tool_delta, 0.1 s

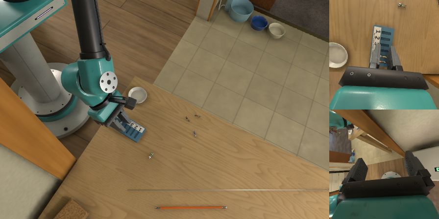R -516 624 208, 82 56 -13, -41 41 -82, 94. L -62 737 283, 51 80 -31, -52 0 -86, 19. Camera 767, 8 91 41, 100 -9 0

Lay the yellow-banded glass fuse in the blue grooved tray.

L500500500500500500496
